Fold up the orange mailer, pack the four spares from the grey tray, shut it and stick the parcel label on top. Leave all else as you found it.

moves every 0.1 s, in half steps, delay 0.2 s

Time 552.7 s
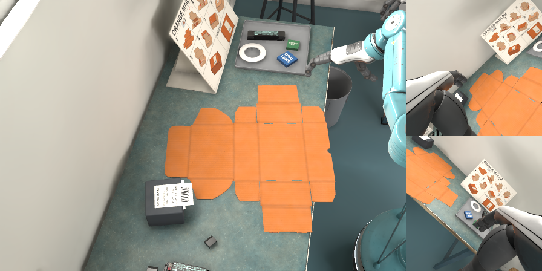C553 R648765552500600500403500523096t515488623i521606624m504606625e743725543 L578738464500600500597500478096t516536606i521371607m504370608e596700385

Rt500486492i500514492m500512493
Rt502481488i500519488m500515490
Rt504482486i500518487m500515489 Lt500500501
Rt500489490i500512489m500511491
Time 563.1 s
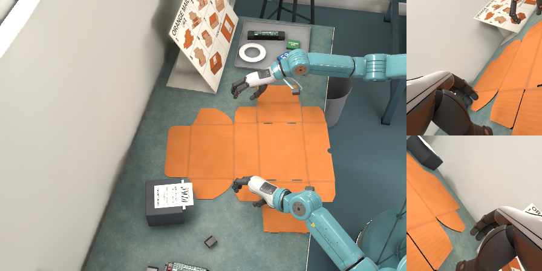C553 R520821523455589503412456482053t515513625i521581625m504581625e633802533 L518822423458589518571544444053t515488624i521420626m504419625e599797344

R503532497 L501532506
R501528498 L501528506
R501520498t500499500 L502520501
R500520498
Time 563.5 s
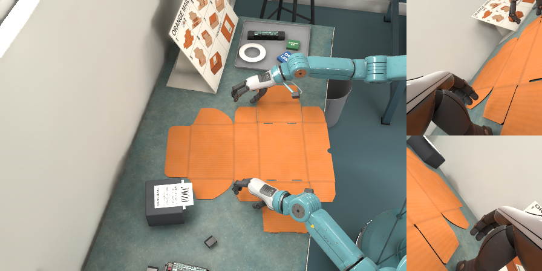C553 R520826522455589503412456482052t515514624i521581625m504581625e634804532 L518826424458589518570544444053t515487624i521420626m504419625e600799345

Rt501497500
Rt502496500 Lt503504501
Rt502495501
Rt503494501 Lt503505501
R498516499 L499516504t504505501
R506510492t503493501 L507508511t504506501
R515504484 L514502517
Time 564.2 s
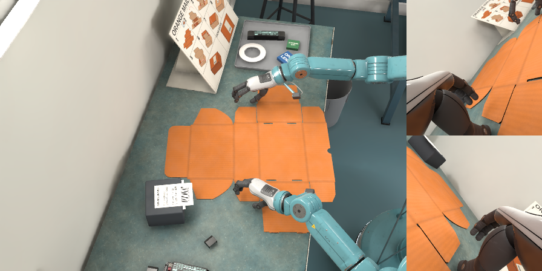C553 R520826522455589504412456482050t514515624i521581625m504581625e634804532 L518826424458589517570544444050t514485624i521420626m504419625e600799345

R527502482t504492501 L520502514t505507501
R536504486t504492500 L520502506t505506501
R543506490t504493500 L518504500
R549506491 L518506496t503505500
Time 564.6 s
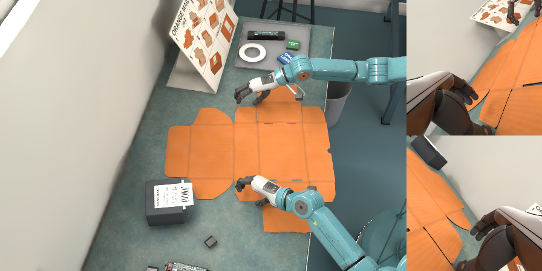C553 R523826520455589504412456482052t515514625i521581625m504581625e636806532 L521826426458589517570544444052t515487625i521420626m504419625e600800346

R555506489t502494500 L519506494
R557506489t501494500 L521506493
R557508491 L521506493t501505500
R559508488t500494500 L521506495t500506500
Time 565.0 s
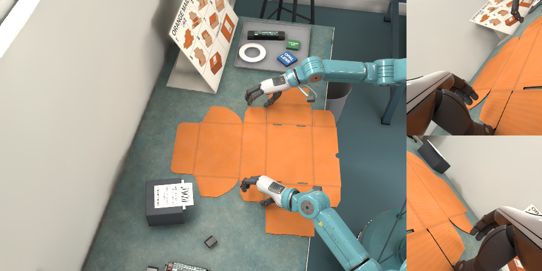C553 R533825517455589504412456482053t517512625i521581625m504581625e644811535 L524826426458589518570544444052t517487625i521420626m504419625e602801344

R557508489 L519506495
R551508490t500494500 L519506495t500506500
R543508492t500494500 L517506494t499506499
R537506491 L513506495
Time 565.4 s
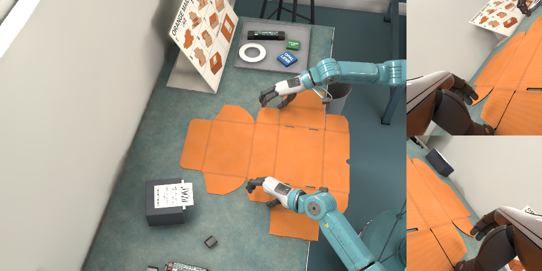C553 R545825515454589503412456482053t516513625i521581625m504581625e654815537 L529826425458589518570544444052t517487625i521420626m504419625e605802341

R523506495
L504504499
hold
Rt500494500
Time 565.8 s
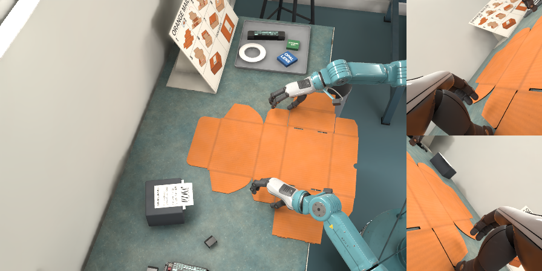C553 R552825514455589503412456482053t515513624i521581625m504581625e660816539 L531826424458589518570544444053t516488624i521420626m504419625e606802340

R502502500496500499500t500499500i500497500m500497500 L498502499501498498500t500505501
R504480499481506498500t500507500i500492500m500492500 L490494494513492485500e493488497
R511456495465514498500t500511500i500488500m500488500 L483486490524486472500t499504501e487482497
R533460484456518498500t500511500i500488500m500488500 L480480486529484467500t499500500
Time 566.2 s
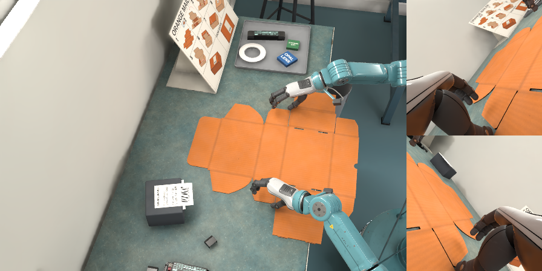C553 R553825514455589503412456483053t515513624i521580625m504580625e660816539 L531826424459589518571544445054t516489624i521420626m504419625e606802340

R557484470454518496500t500511500i500488500m500488500 L480478484531482464500t500496500
R568500464454518498500t500510500i500489500 L481480482531482464500t500495500
R571504461456518498500t500511500i500494500m500494500 L481482480531482464500
R573504460456518496500t500503499i500497499m500498499 L480486476531482464500
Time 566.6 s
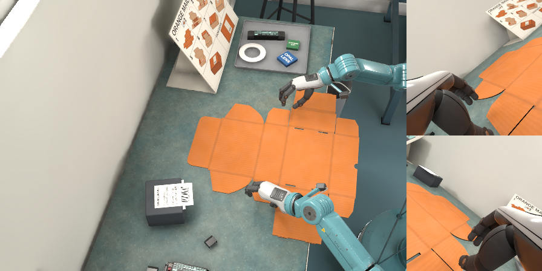C553 R560819509456588481410456506026t515524625i521566626m504565626e665820536 L528822422477592532586535462056t515491625i521420626m504419625e604799339

R573504460456518496500t501512496i500490497m500493498 L480488476531482464500
R575506460456518496500t500501500i500499500m500499500 L480490478531482464500
R571506461456518496500t500508498i500496499m500498499 L481492482531482464500
R559508462454518498500t501514495i499493497m500496498 L484494485531482464500
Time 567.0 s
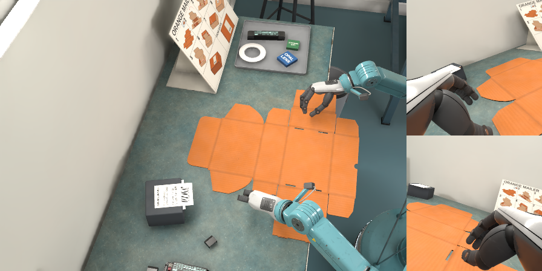C553 R575819500454579460412464531008t516535623i521557624m504559625e681827525 L525819418496586551597517480053t515488625i521420626m504419625e602797339

R544514461456518498500t500498501i500502501m500500501 L486496491529482467500
R536522459458516495500t500501500i500499500m500499500e563498442 L487500497529482467500
R528526454458516497500t500493503i501505502m500503502e559490464 L488502503531482464500
R530528454463514498500e559486472 L490504509531480464500
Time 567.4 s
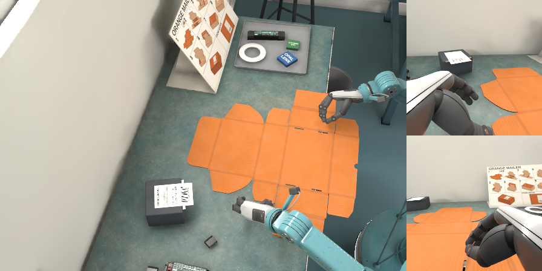C553 R588820491448563443417480553000t515542622i521554624m504555624e697831509 L522817415509571569600494494053t515488625i521420626m504419625e601797340

R531528456469512497500i500504501e556482475 L491506512531482464500
R526522471481506498500m500501500e543482492 L492510518531482464500
R520520487494502499500e528486508 L493510522529482465500
R516520498 L495514524529482465500
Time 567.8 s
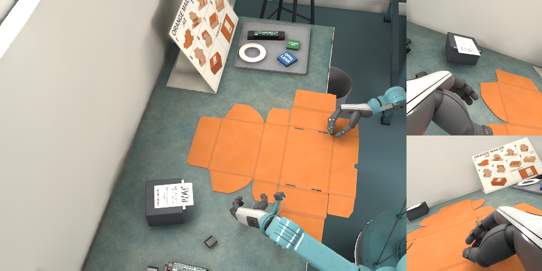C553 R594825481443547433423498564007t515536624i521558626m504558626e710828502 L520817417514550585595467503053t515488625i521420626m504419625e600799344

R514518499 L496512526531482464500
R514520499 L496512526531482466500
R515518501 L496510526528482469500
R515520501 L497506515518488479500
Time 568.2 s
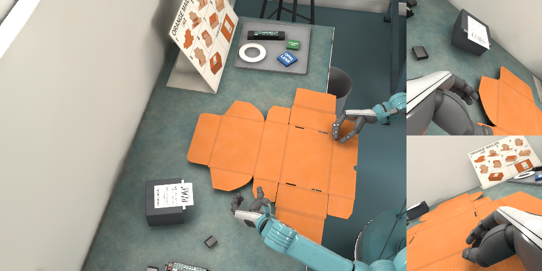C553 R598829480442545432424500565008t515536625i521559626m504559625e715825503 L519818423513526596582443505053t515488625i521420626m504419625e600802349

R515520501 L500502508
R510514500 L505500521
L512502542
L512500553
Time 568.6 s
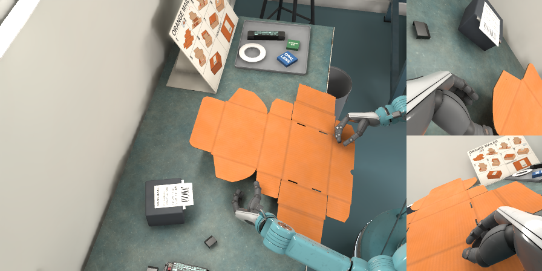C553 R601833480442545432424500565008t515536625i521559626m504558625e719823503 L518819427507511599571430503053t515488625i521420626m504419625e600805353

L512500553
L512500551
R496496501 L513498548t500498500i500502500m500502501
R484478502497508503500e486510483 L509490529500502500500t500497499m500501500
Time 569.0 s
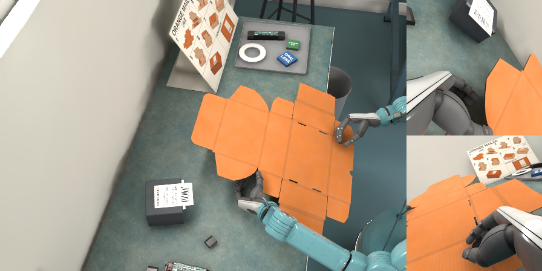C553 R601833480442546432424500565008t515536625i521559626m504558625e720823503 L520819436507511599572430503053t515488625i521420626m504419625e600806357

R468456503493514506500e469520474 L504486509502504500500t501489498i500507499m500503499
R447450502491514506500m499502501e443528493 L500490498t500497500i500503500m500503500
R431456502492510508500m500501500e420532517 L498496499500502500500t500494500i500504500m500503500
R412466502492506510500e399532536 L496502501t500489498i500508499m500504499
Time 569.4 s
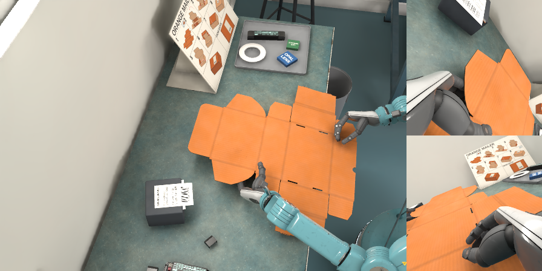C553 R598829480438543434427500569008t515536625i521559626m504558625e717825500 L522817443508511599572430502046t515483624i521422625m504421625e599807359

R404480502492504510500e396526537 Lt501485497i500511498m500506499
R424506501492502508500e429514521 L498504499t501488497i500509498m500505499
R455532500494500508500 L498502499t499507502i500496501m500500501
R480550501494500508500 L498502499i500494502m500500501
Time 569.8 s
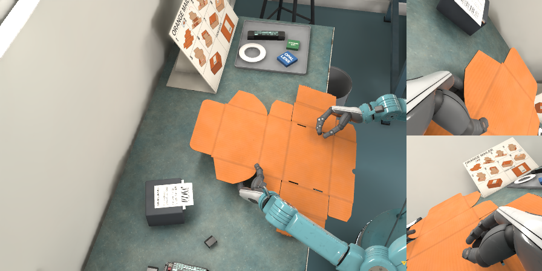C553 R580821481432535436431500573008t515536625i521559626m504559625e697831506 L522817443509511599572430501027t516471622i521431624m504426624e599806360

R492552502495500505500 Li500494502
R500540502 L498500500
R502528500499500496500 Li501501500
R502522500m499501502 Li501503499
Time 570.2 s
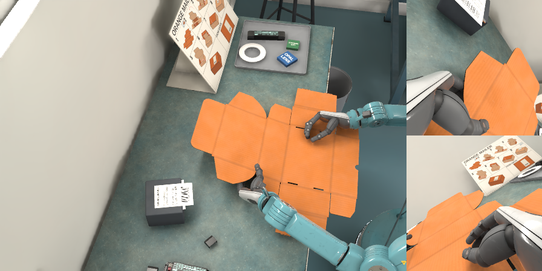C553 R573827481430527434431499573008t515536625i521559626m505558624e694832506 L521818443509511599571430501035t515477624i521425626m504428625e598806360

Li501504499
L500496500t500499500i501503499m500502500
Rm498502502 L508484498500504500500t501495499i500505499m500501500
Rm498503502 L517470494502508500500t501489498i500509499m500503500
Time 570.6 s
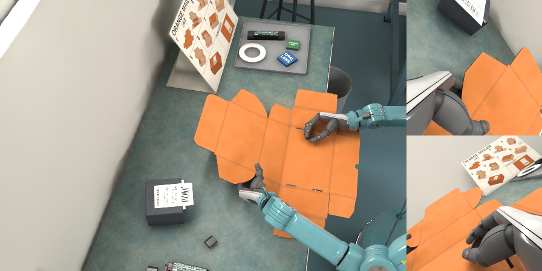C553 R573828481430525434431498573007t515536625i521559626m505557625e694832506 L521818443509511599571430501037t515478624i521425626m504428625e598806360

L528462496500510500500t502483496i499513498m500505499e500488473
L536462496498512500500t501486496i500513497m500505498
Rm498504502 L541472501496512501500t501486496i500513497m500505498
L544486504496510501500t500496499i500506498m500502499
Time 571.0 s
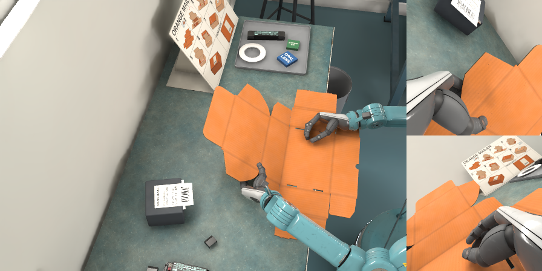C553 R573828481429525434431498573007t515536625i521559626m505557625e694832506 L525812442513510599571430498022t516467622i521430625m504430625e598805357

Rm498505503 L545498506496510501500t501493497i499508498m500503499
L543502507496508501500t500496498i499505498
Rm498506503 L543504507494506501500t501494497i500506498m500503499
Rm498507503 L542508505494506508500t501493497i500507498m500504499
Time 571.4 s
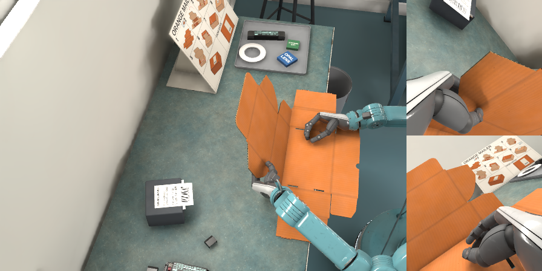C553 R573828481430525434431498573007t515536625i521559626m504556624e694832506 L534808442520514597572431495005t517456619i521439623m504434623e600804352

L543508500498506525500i500506498
Rm498507503 L547512497502508543500t501488495i499511497m500511498
Rm498508504 L550514495502510553500t501487495
L550520495502508555500t501486494
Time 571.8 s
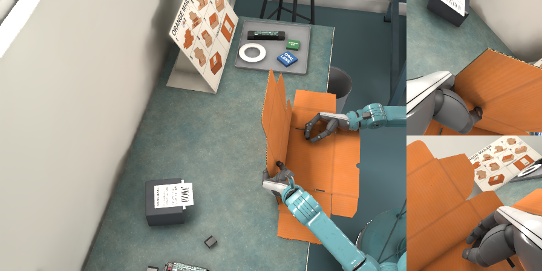C553 R573828481430525434431498572007t515536625i521559626m504557624e694832506 L542808442522518596578438494001t517455618i521442622m505434623e604806348

L549526497504506552500t502486495i500508498
Rm498508504 L546532495504506552500t501490497i500505499m500506498
L542538496502504553500t501493498i500502500m500505499
L538540497504502551500t501497499i499500500m500504499
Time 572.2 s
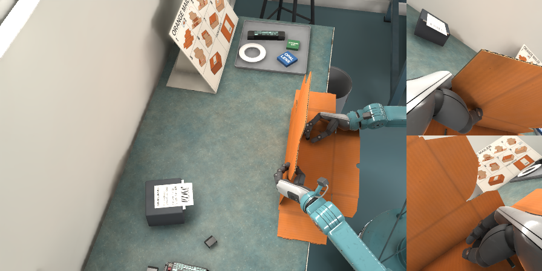C553 R574828481430525434431498572008t515536625i521559626m504558625e694832506 L552808439518523596596475488000t516456620i521444622m505437624e616811340

Rm498509504 L533540499505502546500t501500500i500497501m499502500
L529540500504502544500t501502501i500496501m499501500
L520536497505500540500t500503501i500496501m499501500
L513532493503498532500i500498501m500501500e472458478
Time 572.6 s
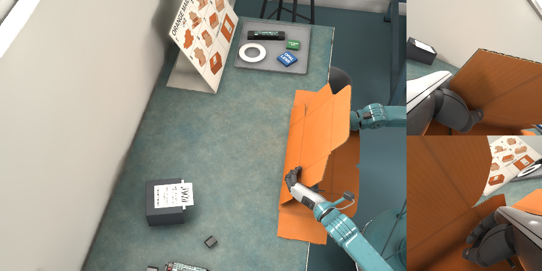C553 R574828481430525434431498572008t515536625i521559626m504558625e694832506 L561814438510525596598514486003t516458621i521443623m505437624e625812333

L507522494502498518500e490486494
Rm498510504 Lt499502501i500501500m500503499
Lt499500500i500502499m500505498
Rm498511504 Lt500499499m500506498
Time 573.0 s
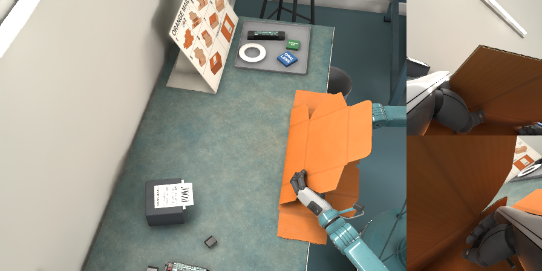C553 R574828481430525434431498572008t515536625i521559626m504557625e694832506 L564818437504523597592537487009t516460622i521439625m504433626e621804328

Lt500498499i500502499
Lt500497499i500503499m500506498
Lt501494499i500505499m500507498
Rm498511504 Lt501494498i500505498
Rm498512504 Lt500495498i499505498m500508497
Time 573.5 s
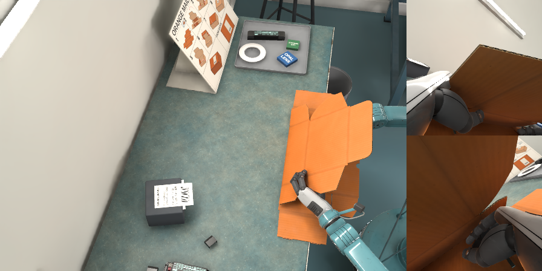C553 R574828481430525434431499572008t515536625i521559626m504558625e694832506 L564818437504523597592537487006t516459621i521441624m505434625e620804328

L496506499497500495500t500498499i499504499m500508498
L486496503495500481500t500500501i500503499m500507498
L479486507494502464500t500499500e535550529
L473478506492502455500i500501500e538566549
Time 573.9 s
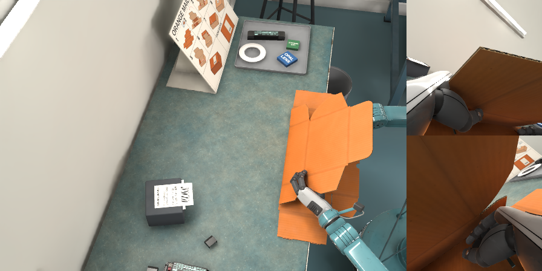C553 R574828480430525434431499572008t515536625i521559626m504558625e694832506 L564818438505524597593534487003t516457621i521442624m505435625e620804328

L466478506492500448500t502494498i500501500e512550553
Rm498512505 L457480508491496445500t503491496i500503499m500507498e475520545
L453480509493496442500
L451484511493496442500
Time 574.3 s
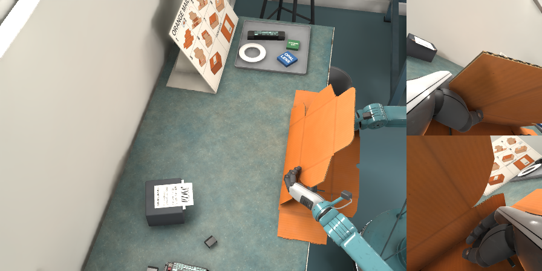C553 R574828480430525434431499572008t515536625i521559626m504558625e694832506 L558813439514525596599501485003t515458622i521444623m505436625e625814336

L451490511495494444500t503494498i500502500
L455494510496494446500t503496499i500501500m500506499
Rm498513505 L459496510496494448500t502498499i499500500m500504499
L463496511495492452500t500499500i500500499m500501500
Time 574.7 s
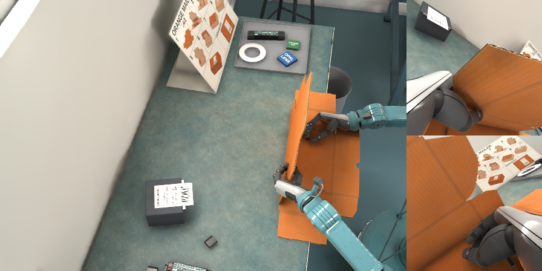C553 R574828480430525434431499572008t515536625i521559626m504558625e694832506 L549810441521522595591461489002t515457621i521444623m505436625e614812344

L467494510496492458500m500500499
L472488502500496473500t501500500i500499500m500500499
L472484496501498487500t501499499i500500501
Rm497513505 L472484492503496495500t501500499i500499500m500500499
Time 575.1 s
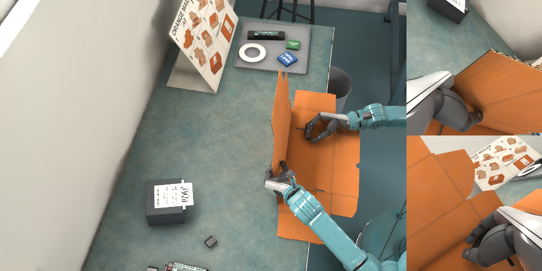C553 R574828480430525434431499572008t515536625i521559626m504558625e695832506 L542809442523517596574433494004t514458622i521444623m505435626e604808350

L472488494503496497500t501503500i500497500m500498500
L474494496504496499500t501515502i500490501m500491500
L478498495t500522503i500483502m500487501
L475496479502498500500t500523502i500481501m500486500
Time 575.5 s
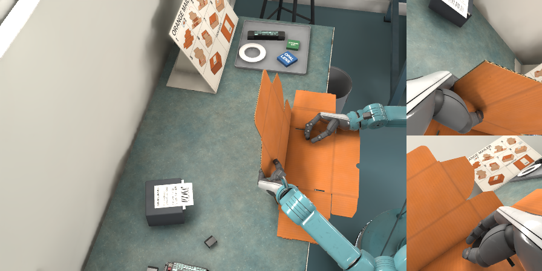C553 R574828480430525434431499572008t515536625i521559626m504559625e694832506 L537805441522514597571430494008t515460622i521441623m505433625e601805352

L472492459502496500500i500487501m500492500
Rm497513506 L474496442t500508500m500497499
L477502436t500504500
L478504431i500499500m500501500
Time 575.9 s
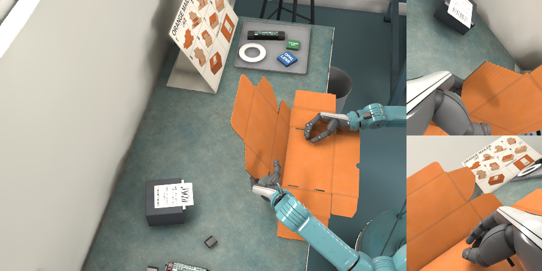C553 R574828480430525434431499572008t515536625i521559626m504558625e694832506 L532803435520512597572430494050t515484624i521421625m504418625e600804352

L479504437
L487504462
Rm498514505
hold
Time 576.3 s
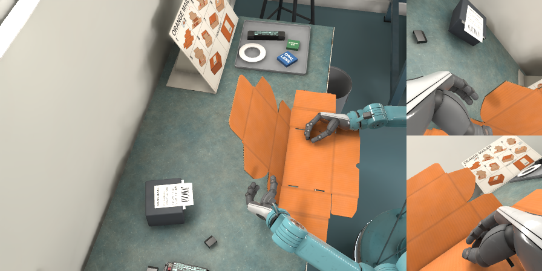C553 R574828481430525434431498572008t515536625i521559626m504558626e695832506 L528804421519512597572430494053t515487624i521419626m505419625e602802346

Rm498514504 L496502501
L501504498499500504500t500496500i500503500m500503500
L526512488499502523500t500491500i500509500m500509500
R498518500t500497500i500502500m497517504 L550518476500504543500t500488500i500512500m500512500
R498496500503498495500t500491500i500508500m497524503 L561520471500504551500t500489500i500512500m500512500
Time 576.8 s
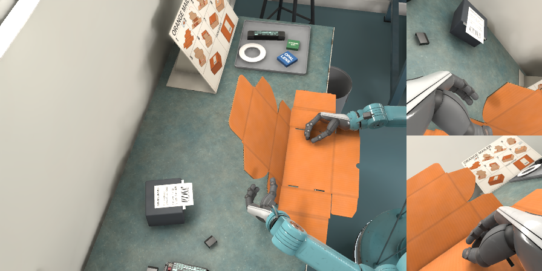C553 R574828481430525434431499572008t515536625i521559626m504558625e695832506 L529804421519513597572431495051t515486624i521420625m505420625e602802345

R495476503510492498500t500486500i500513500m497526502 L563520471498504554500t500490500i500513500m500512500
R491464504524478505500t500484500i500516500m498530498 L565520471498504554500t500491500i500506500m500510500
R492466502537462510500t500483500i500517500m501512497 L567520470500504553500t500492500i500506500m500505500
R492476502542454513500t500482500i500518500m503505498 L565522472502504551500t500497500i500504500m500503500
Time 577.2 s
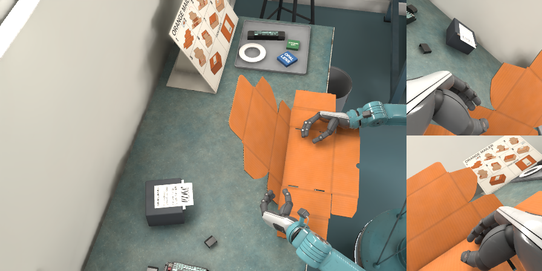C553 R573826481432528433429498571030t515527625i521566625m502579628e693832509 L540808415516520597592460493023t515473624i521435626m505435625e618809335

R491482504544454512500t500484500i500515500m502501500 L564522473502504551500t500501500i500502500m500501500
R492486502544454512500 L565522472500504553500t500495498i500505498m500503499
R492492500544454512500 L566524474498504554500t500498500i500501500m499500500
R492496500544454514500 L566524476498504554500t500497499i500503499m500501499
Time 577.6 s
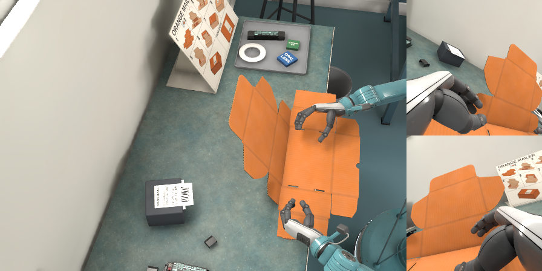C553 R572820481450544426413474542069t515506625i521588626m504592625e681820538 L554812409509526596600498491011t515467624i521441626m505441625e639814330

R491498498542454513500i500501500 L564524477500504551500t501493498i499505498m500502499
R493500497540458511500e425388550 L561522480501504549500t500500501i500498500m500499500
R493500497537460510500e431398530 L558520483500504545500i500496501
R492502494533464509500 L552518486499504541500
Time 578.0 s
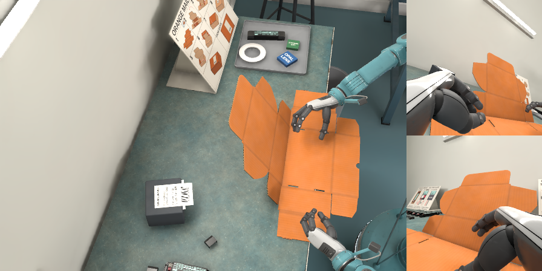C553 R571820480469564430410457501076t515501625i521592626m504593626e665798558 L568817403500529596593536489003t516463623i521445624m504443624e659822339

R493502496531470509500e442414507 L546518487500504535500
R493502497528472508500e460452497 L540516489499506533500
R494504493530470507500 L543518490500506535500
R495504487535462510500 L547528491500504543500e520504524
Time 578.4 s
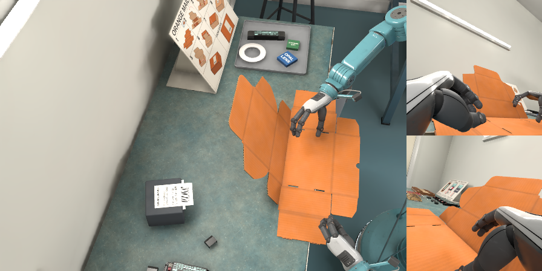C553 R570821480480579441417455468077t515501625i521592626m504593626e652778562 L579821399492528596577562488008t515465625i521441625m504441625e670826350

R493506487542456513500 L550538493499504549500e514500507
R493506487544454514500 L542548496498504554500e500500498
R493508487544454512500 L532556505498504554500e481508506
R491508490544454512500 L521564512498506554500
